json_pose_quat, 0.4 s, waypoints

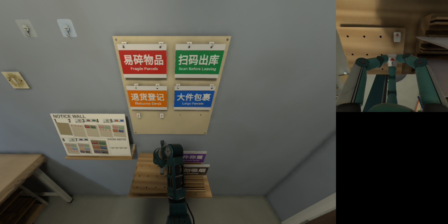R 31 479 86, 1 12 -99, 83 -55 -6, 20, tips 0 -18 152, 17 10 152, -16 9 152. Base. Head 86 33. Camera 36 89 734, 6 84 -54, 100 -7 0
{"arm": {"position": [0.031, 0.479, 0.086], "rotation": [0.049, -0.880, -0.472, -0.032], "gripper": 0.020, "thumb": [0.000, -0.018, 0.152], "index": [0.017, 0.010, 0.152], "middle": [-0.016, 0.009, 0.152]}, "base": [0.000, 0.000, 0.000], "head": [1.501, 0.576]}

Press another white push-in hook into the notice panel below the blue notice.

{"arm": {"position": [0.025, 0.499, 0.125], "rotation": [0.153, -0.862, -0.476, -0.088], "gripper": 0.006, "thumb": [0.000, 0.004, 0.140], "index": [-0.011, -0.006, 0.133], "middle": [0.011, -0.007, 0.134]}}
